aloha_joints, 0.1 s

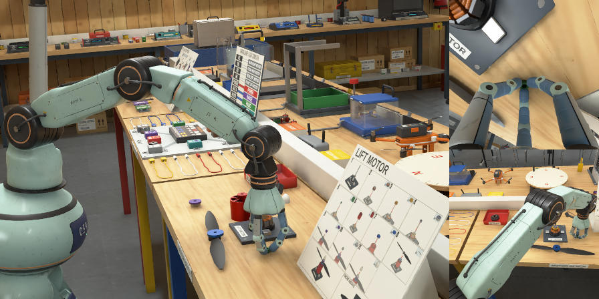R joints 25 58 57 3 60 27, 586 -279 15, -1 0 -100, 59 -81 -1, 11, tips 0 -13 146, 12 7 146, -12 7 146. Torso joints 292. Base. Camera 602 -1868 662, -6 97 -25, 100 5 -6
[0.432, 1.009, 0.990, 0.056, 1.044, 0.480, 0.08, 0.000, -0.013, 0.146, 0.012, 0.007, 0.146, -0.012, 0.007, 0.146, 0.292, 0.000, 0.000, 0.000]

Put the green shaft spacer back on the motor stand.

[0.433, 1.009, 0.990, 0.057, 1.045, 0.479, 0.00, 0.000, -0.008, 0.143, 0.006, 0.004, 0.143, -0.004, 0.002, 0.143, 0.292, 0.000, 0.000, 0.000]
